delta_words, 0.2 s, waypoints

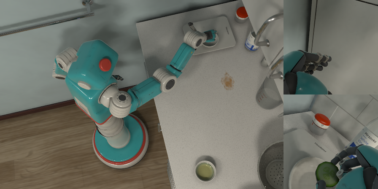R 212 1209 717, 5 92 39, 96 -16 24, 16, tips 12 14 72, 11 50 72, 4 29 45, -6 27 40, -14 27 36. L -242 1551 629, 76 45 -48, -50 -7 -86, 63, tips 10 8 81, 14 -69 82, 3 -70 83, -8 -70 80, -19 -69 68. Camera 2201, -7 94 34, 100 7 0

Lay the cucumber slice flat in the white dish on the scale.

R down 13 near 1 tipaway 0 close 14t499503499i501496499m500500501r500500500l500500500 L right 1 down 13 away 1 tipaway 0
